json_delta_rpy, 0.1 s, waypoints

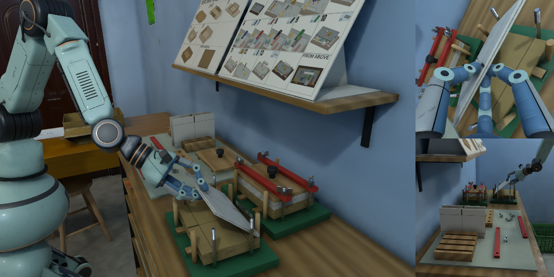R 211 -601 146, 51 -65 -56, -58 22 -78, 3, tips 0 -14 146, 6 4 146, -6 4 145. Base. Camera -191 -1073 513, 64 69 -35, 72 -69 -4

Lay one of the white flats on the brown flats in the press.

{"arm": {"position": {"x": -0.3, "y": 0.2, "z": -0.1}, "rotation": {"roll": 0.0, "pitch": -0.1, "yaw": 0.0}, "grip": 0.01, "thumb": {"thumb_x": 0.0, "thumb_y": -1.0, "thumb_z": 0.0}, "index": {"index_x": 1.0, "index_y": 1.0, "index_z": 0.0}, "middle": {"middle_x": -1.0, "middle_y": 1.0, "middle_z": 0.0}}, "base": {"forward": -0.2, "left": -0.3, "turn_left": 0.0}}
